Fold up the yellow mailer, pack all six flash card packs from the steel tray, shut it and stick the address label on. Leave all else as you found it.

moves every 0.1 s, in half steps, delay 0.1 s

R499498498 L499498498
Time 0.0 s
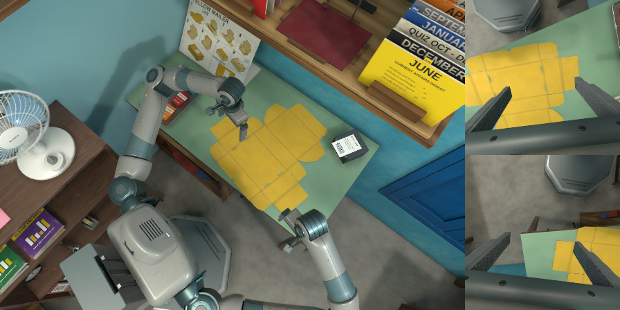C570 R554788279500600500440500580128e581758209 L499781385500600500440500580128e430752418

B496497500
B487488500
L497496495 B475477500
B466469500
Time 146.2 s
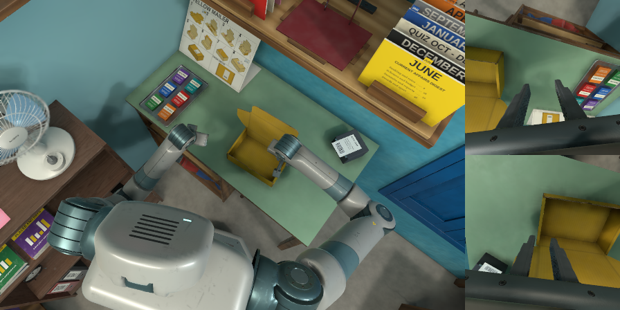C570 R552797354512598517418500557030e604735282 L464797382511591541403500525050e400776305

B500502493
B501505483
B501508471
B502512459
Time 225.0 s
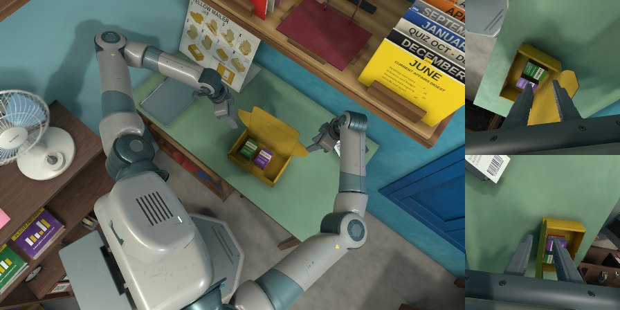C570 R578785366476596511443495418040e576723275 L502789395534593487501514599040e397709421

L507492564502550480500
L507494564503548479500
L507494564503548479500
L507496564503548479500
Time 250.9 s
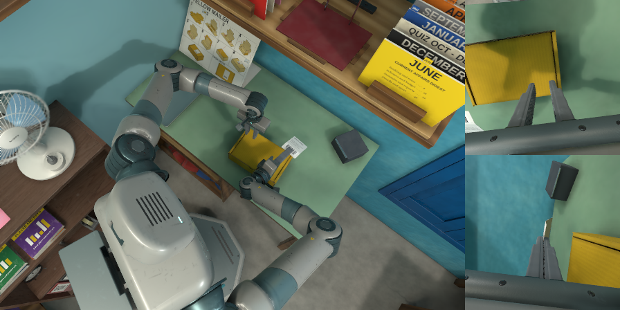C570 R558804368567526569482597481000e568745272 L520810389500600500418500558028e440740417

R375502477500478500500e472548489
R403512481500482500500e473546491
R432518486502488499500e476534496
R460518490
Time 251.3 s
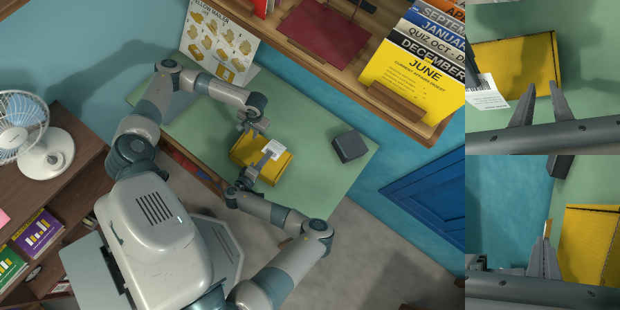C570 R538805365558526577484596479000e563751272 L520810389500600500418500558028e440740417

R481510496
R492504495501498502500
hold
hold
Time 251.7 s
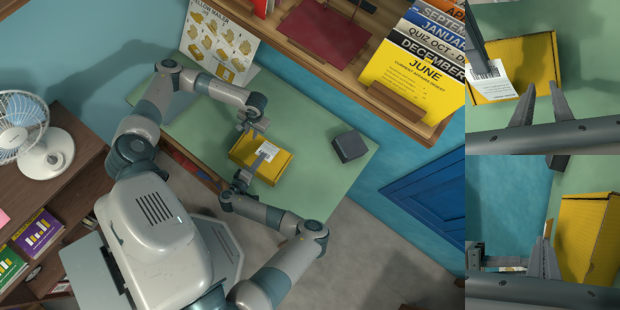C570 R533807365556526579485597479000e561754272 L520810389500600500418500558028e440740417

hold
R499510498 L530506484
R500522500 L559516470
R500530500 L585526458
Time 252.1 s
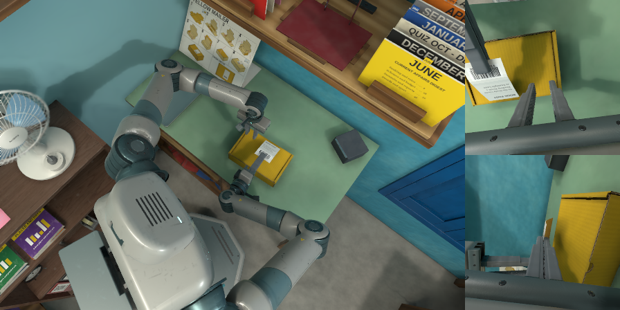C570 R533808364555526579485597479000e561754271 L521810388500600500418500558028e441740416

R501534497e487526487 L593532453
R497534495e486534478 L593536449
R495534492e484538475 L586536448
R494532490 L560524460
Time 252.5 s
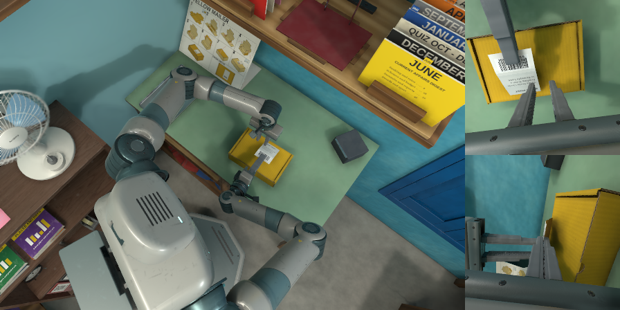C570 R533813365555526579485597479000e559758270 L534815382499600500418499558028e455746411

R493532488 L534514476
R493532488 L512514490
R493532488 L502520496
R495524492 L500526496
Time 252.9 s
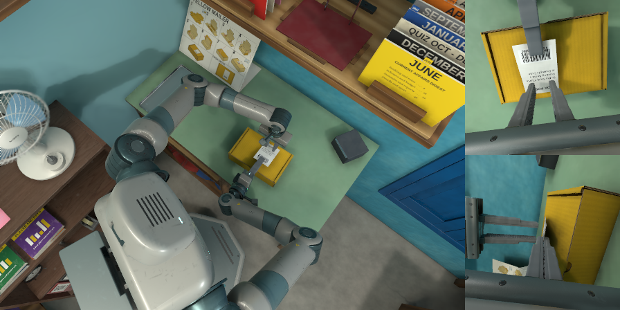C570 R532818363555526579485597479000e557763267 L542819377499600500418499558028e463748406

L501528497
L501528497
L501528497e502506496
L498520497
